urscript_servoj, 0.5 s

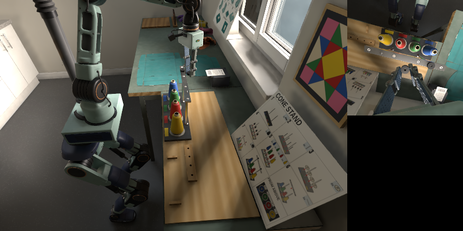R joints -69 21 -71 97 20 77 -35, 460 96 277, 1 0 -100, -49 87 0, 25. Torso joints 277. Base. Camera 352 -696 727, 2 74 -67, 100 -6 -3
servoj([-1.2001, 0.3616, -1.2310, 1.6878, 0.3480, 1.3360, -0.6036])
rq_move(208)
set_torso([0.277])
set_base([0.000, 0.000, 0.0000])

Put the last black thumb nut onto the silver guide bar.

servoj([-1.1249, 0.2661, -1.1568, 1.7320, 0.2487, 1.3068, -0.9575])
rq_move(222)
